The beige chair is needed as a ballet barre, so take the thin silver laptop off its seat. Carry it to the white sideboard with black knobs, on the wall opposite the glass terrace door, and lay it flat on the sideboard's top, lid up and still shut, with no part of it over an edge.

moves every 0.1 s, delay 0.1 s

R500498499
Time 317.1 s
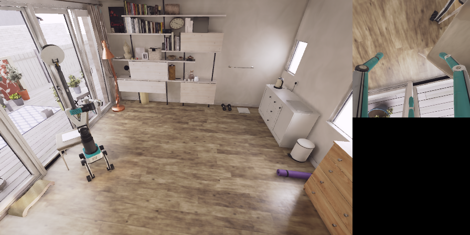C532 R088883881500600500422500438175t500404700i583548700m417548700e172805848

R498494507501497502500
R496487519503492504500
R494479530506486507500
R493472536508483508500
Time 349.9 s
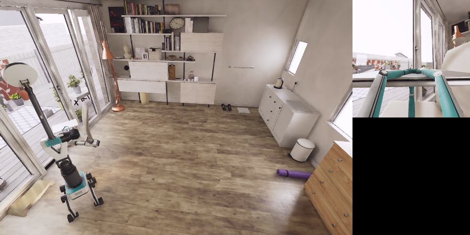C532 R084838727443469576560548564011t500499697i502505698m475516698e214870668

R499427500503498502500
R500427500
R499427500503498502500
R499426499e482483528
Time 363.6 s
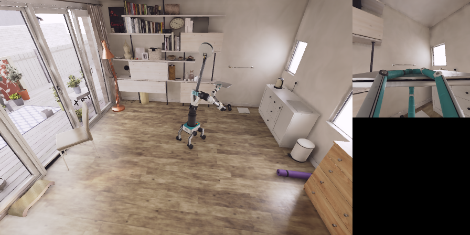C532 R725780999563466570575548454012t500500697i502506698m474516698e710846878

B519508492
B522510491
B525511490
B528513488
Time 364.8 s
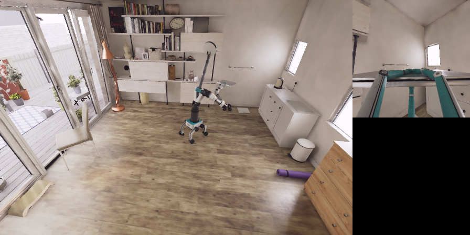C532 R754780999571466562570547446012t500500697i502506698m474516698e724846900

B554524477
B556524476
B558525475
B560526474
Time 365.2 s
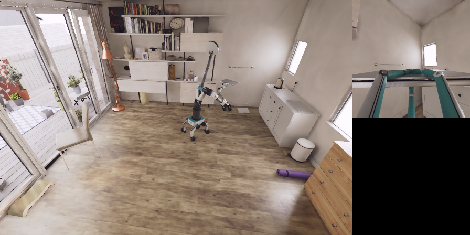C532 R772780999575466557566547441012t500500697i502506698m474516698e734846913

B563526473
B564527473
B565528472
B567529471
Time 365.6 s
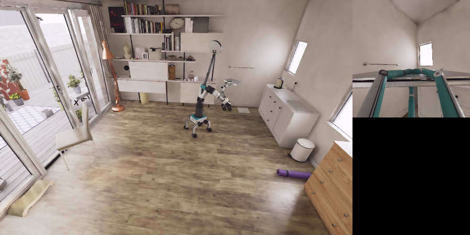C532 R794780999579466551561547436012t500500697i502506698m474516698e747846926

B568529471
B569529471
B570530470
B571530469
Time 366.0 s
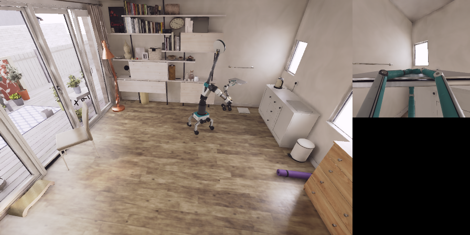C532 R822780999584466543554547431012t500500697i502506698m474516698e766846944

B571530469
B571530470
B571531470
B572531469
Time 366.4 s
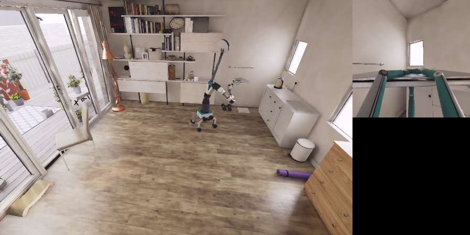C532 R846780999587466536549547427012t500500697i502506698m474516698e779846953

B572530469
B571530469
B571530470
B570530470
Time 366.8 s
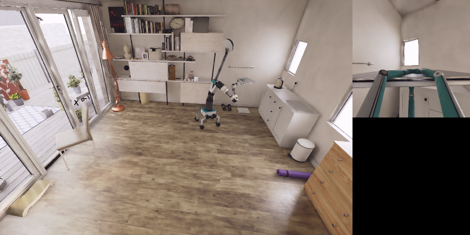C532 R873780999590466528542547422012t500500697i502506698m474516698e797846965

B569530470
B568529471
B567528471
B566528472
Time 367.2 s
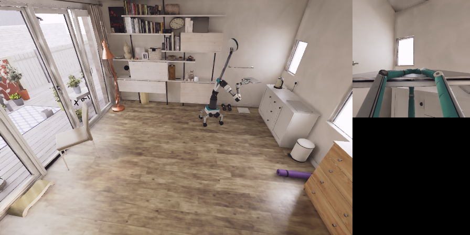C532 R900780999592466520535547419012t500500697i502506698m474516698e816846975

B564528472
B563527473
B561526474
B559525475
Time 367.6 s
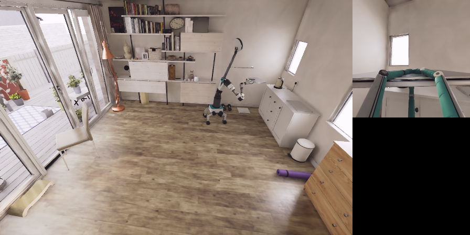C532 R928780999594466511527547416012t500500697i502506698m474516698e838846984

B556524476
B554524477
B552523477
B550522478
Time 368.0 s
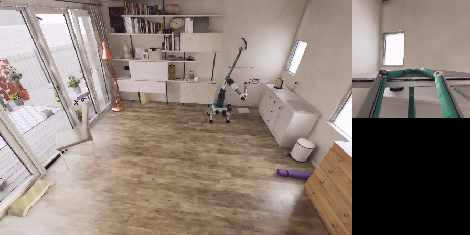C532 R948780999594466505522547415012t500500697i502506698m474516698e850846988

B547520480
B544519481
B541518482
B538517483
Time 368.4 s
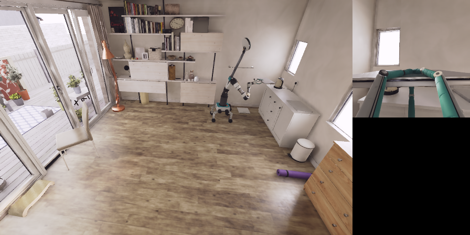C532 R966780999594466500516547413012t500500697i502506698m474516698e864846991

B535516485
B532514486
B529513488
B526511489
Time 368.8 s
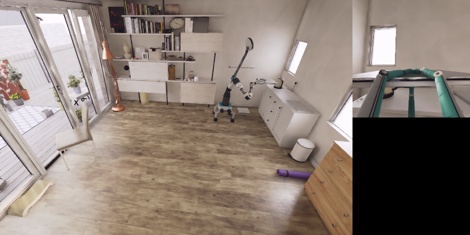C532 R982780999594466495512547413012t500500697i502506698m474516698e877846994

B523510490
B519508492
B516507493
B512506495
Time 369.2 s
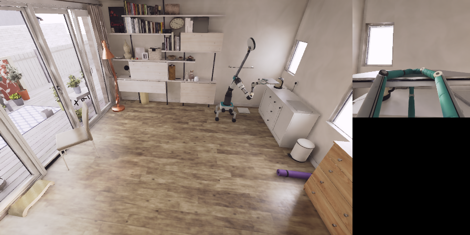C532 R989780999594466492510547413012t500500697i502506698m474516698e882846994

B509504496
B505502498
hold
hold
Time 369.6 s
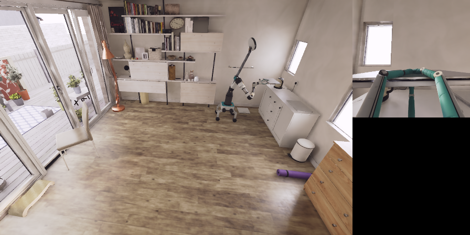C532 R993780999594466491509547412012t500500697i502506698m474516698e885846995

hold
hold
R510511493e493491487
R520527483499501497500e487491483
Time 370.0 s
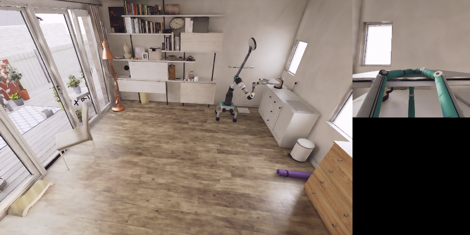C532 R993780999594466491509548412012t500500697i502506698m474516698e884846994

R529540474499502497500
R531543471
R531541472500502497500
R530541474500502497500
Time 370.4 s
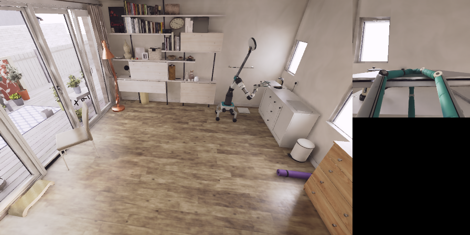C532 R999795999593466490507547412012t500500697i502506698m474516698e879845990

R530542474499502497500e493510505
R530542474499502497500e495510507
R529540475e499509507
R528539478e503506508
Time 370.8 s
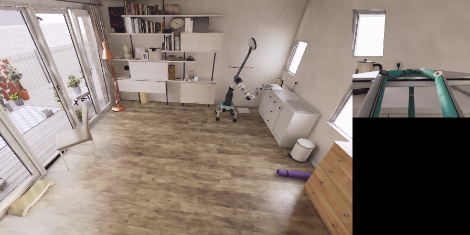C532 R999809999593466488506547412012t500500697i502506698m474516698e877848991

R525539481499501497500e506505508
R523536485e509503509
R518533489499501497500e510503509
R515530492e510502509
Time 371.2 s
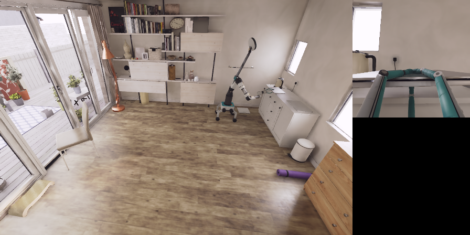C532 R999825999593466487505547412012t500500697i502506698m474516698e878850994

R511527496500501497500e509502509
R508523498e509502509
R505519500e506502508
R502516501500500500500t500522489i471478481m540476485e505501505
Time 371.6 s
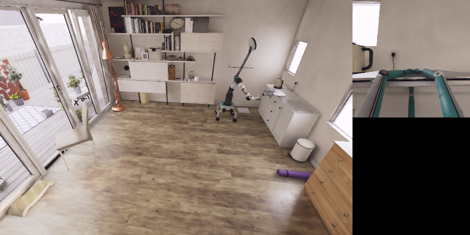C532 R999838999593466486504547412012t500500697i502506698m474516699e881852997

R499509502t500508495i484486489m529482491
Rt500481502i512502499m508495499
Rt500468503i532513501m492503501
Rt500469503i533517502m490506501
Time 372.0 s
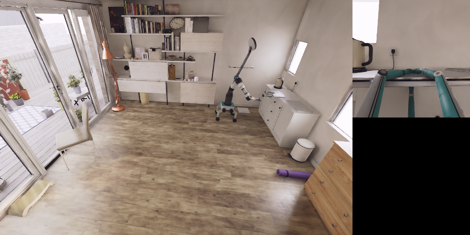C532 R999842999593467486504547412020t500490697i506504697m473516699e881852998

Rt500475501m492505500
Rt500488500m495503500
Rt500495500m499501500
Rm501499500
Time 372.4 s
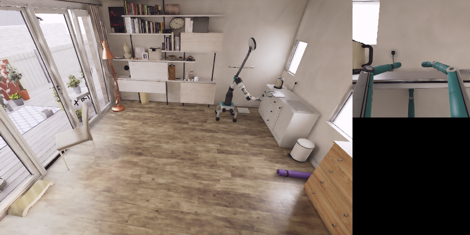C532 R999841999593466486504547412072t500458700i536520699m462522700e882852998

hold
Rm502499500
hold
hold
R491497501501501505500
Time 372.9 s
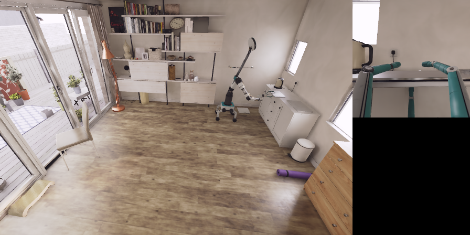C532 R999841999593466486504547412070t500459700i536521699m464521700e882852998

R483496502502500510500
R476494503505500514500
R473493503507499515500
R472493503510499516500
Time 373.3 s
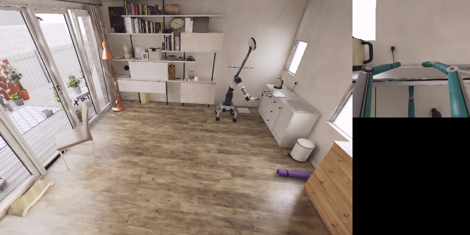C532 R999841999597480485497552414070t500459700i536521699m464521700e874853994

R472492503511499516500
R474492503513500516500
R478492503514500515500
R481493503515501514500
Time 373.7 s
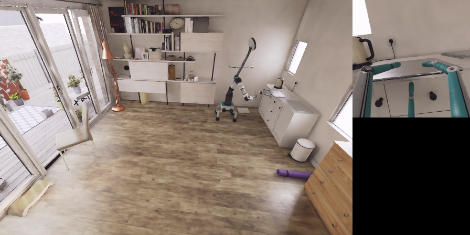C532 R999841999599498484489561421070t500459700i536521699m464521700e869851990

R485492503516502513500
R488493503518503512500
R492492503519503510500
R495492504520504509500
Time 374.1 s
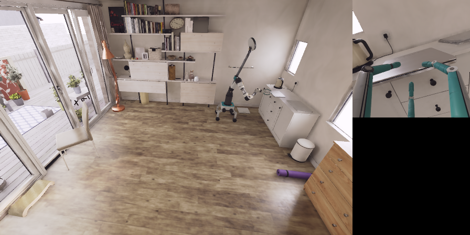C532 R999840999597516484477573435070t500459700i536521699m464521700e869848986

R497492504520504508500
R498493504520505508500
R498493503520506507500
R499494503520506507500
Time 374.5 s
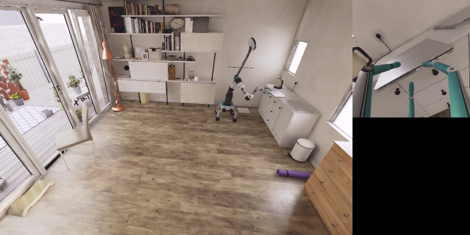C532 R999839999594531485466584458070t500459700i536521699m464521700e874847988

R501496502520507506500
R503497502520507506500
R504498501520508505500
R507498501518507504500
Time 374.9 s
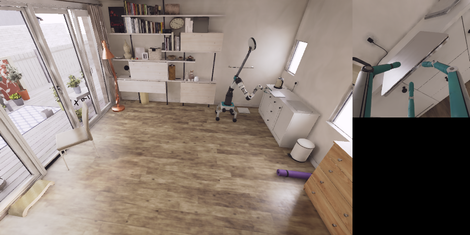C532 R999839999591540486458588479070t500459700i536521699m464521700e877847990

R510499500516507504500
R515499499513506503500
R519499499510505503500
R523499498507504502500
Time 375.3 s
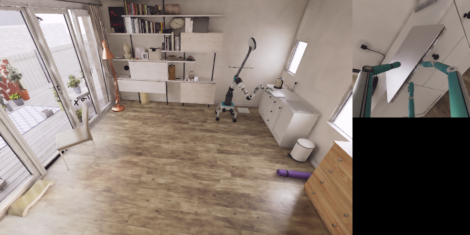C532 R999840999588547487453588500070t500459700i536521699m464521700e882848994

R527499497505503501500e518498513
R532499496e519497514
R537499495m500497500
R540499495
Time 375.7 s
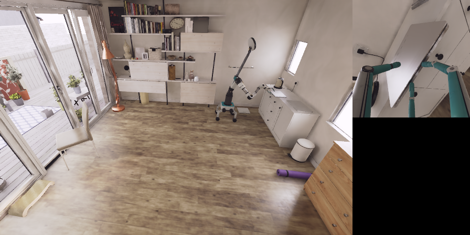C532 R999840999586549487452587506070t500459700i536520699m464523700e888847999

R541499495i500501501m500497500
R542499494
R543499494m500496500
R542499494
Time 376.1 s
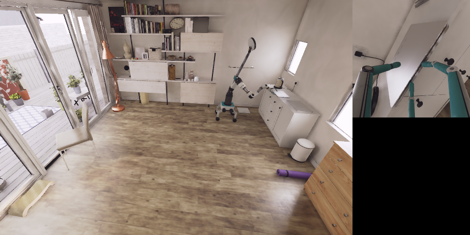C532 R999840999586549487451587506070t500459700i535520699m464522699e896844999

R540500495i501501501m501496500
R528500497
R515499499
Ri501501501
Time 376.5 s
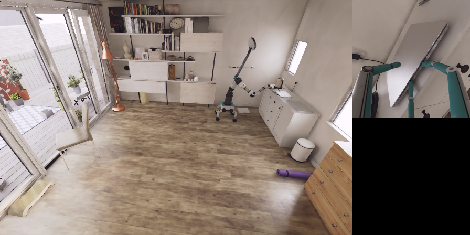C532 R999840999586549487451587506069t500459700i536521700m464519699e905838999

hold
Ri500499500m501499501
R497496501m501499501
R486487502e494504496
R472476504501500499500t500498500i502500499m498501500
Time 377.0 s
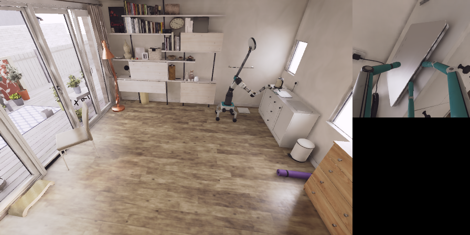C532 R999840999586549487452587506069t500459700i536521700m465519700e905838999

R458467506t500492500i507504500m492505500
R451463508t500487500i511507500m488508500
R449463509t500484500i514508500m485510500
R447462510t500483500i515509500m485510500
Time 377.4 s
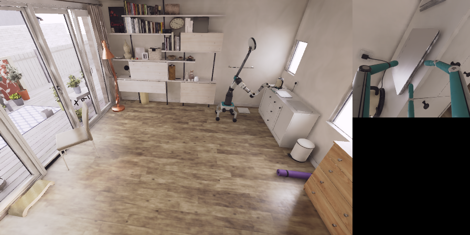C532 R999828999587548488453588507096t500445700i547527700m453527700e899839999

R446462509t500483499i515509499m485509499e488497485
R447463509t500483499i515509499m485509499
R462474507t500483500i515508500m485509500
Rt500483500i515508500m485509500
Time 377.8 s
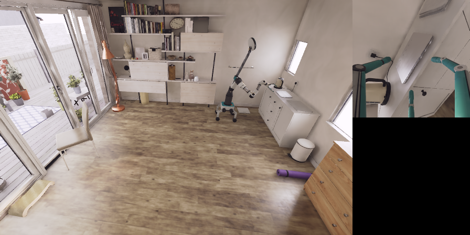C532 R999817999587548488453588507136t500425699i564537699m436537700e896838998

Rt500485501i515508500m485508500
Rt500487500i511507500m489506500
hold
Rm498501500
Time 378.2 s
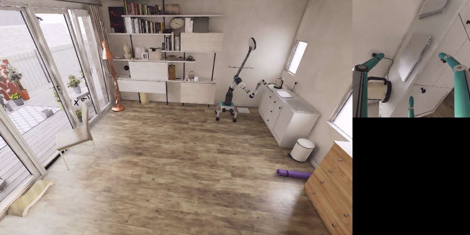C532 R999815999587548488452588507175t500405700i583548699m417548700e895838997

hold
hold
hold
hold
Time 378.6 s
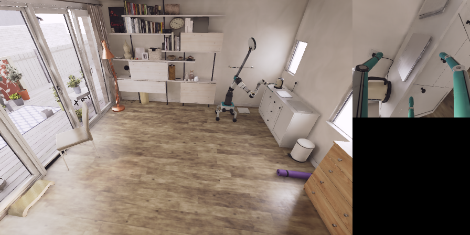C532 R999815999587548488452588507175t500403699i583548700m417548700e895838997

hold
hold
hold
hold
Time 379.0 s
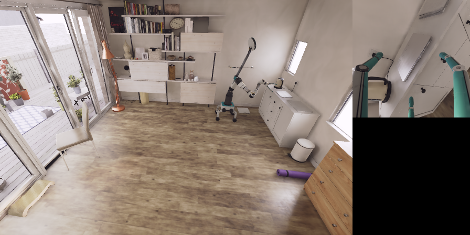C532 R999815999587548488452588507175t500403699i583548700m417548700e895838997

done
